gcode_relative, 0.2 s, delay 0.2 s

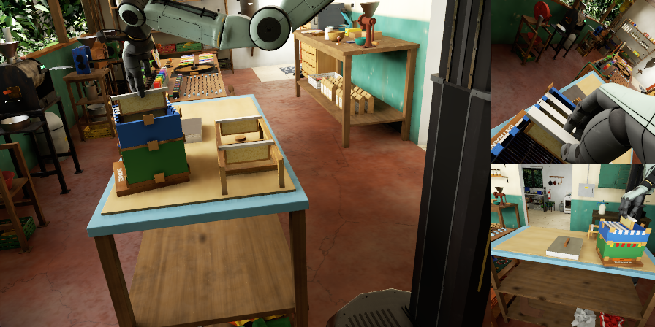R 765 -289 1150, -2 0 -100, 25 -97 0, 13, tips 20 39 149, 31 72 150, 8 70 150, -14 52 68. Base. Camera 593 923 1403, -9 -91 -40, -99 14 -8

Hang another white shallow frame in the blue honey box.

G91 G1 X-0.3 Y0.5 Z-16.3 A-1.1 B-0.3 C0.0 S0.0
